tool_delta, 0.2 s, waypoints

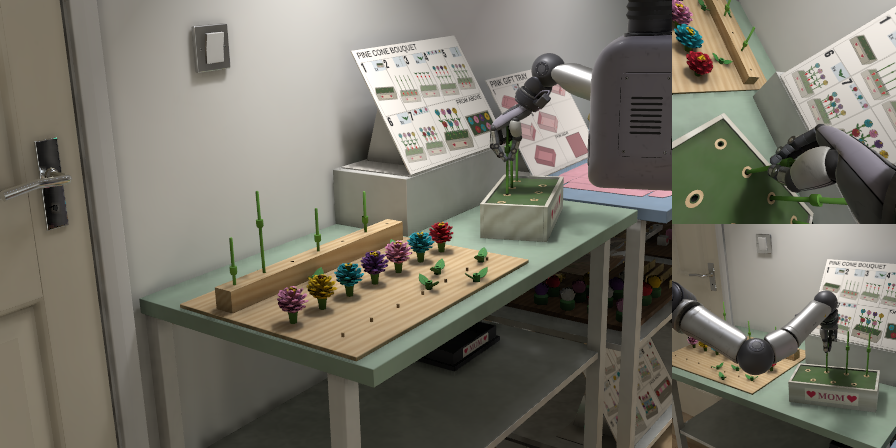R 356 392 1858, 8 100 -3, -93 9 35, 0, tips 13 34 104, 19 45 105, 5 46 104, -8 35 50. Base. Camera 1311, -1 27 96, 100 5 0

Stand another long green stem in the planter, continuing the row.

R499500506t499503499i500500500m500498499r500500500 B500500500
